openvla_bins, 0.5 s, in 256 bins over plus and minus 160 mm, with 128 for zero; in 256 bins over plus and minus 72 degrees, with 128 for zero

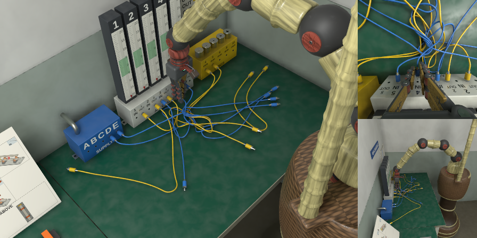R 6 -91 1608, 3 65 76, -71 55 -44, 12. Base. Camera 1186, -6 -67 -74

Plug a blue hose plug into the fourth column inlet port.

120 121 134 128 128 128 0 128 128 128
